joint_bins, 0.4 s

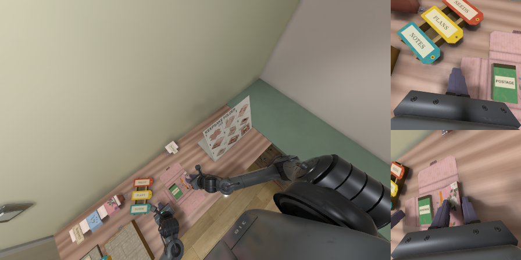R joints -6 33 -64 100 19 -37 -121, 297 -70 27, 53 29 -80, 1 -94 -34, 32. L joints -1 33 -77 98 53 -52 -149, 294 160 25, 57 10 -82, 1 -99 -11, 0. Torso joints 691. Base. Camera 207 -40 923, 33 -29 -90, -65 -76 0

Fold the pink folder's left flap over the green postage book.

128 128 128 128 128 128 128 79 124 139 133 150 115 131 142 1 128 128 128 128
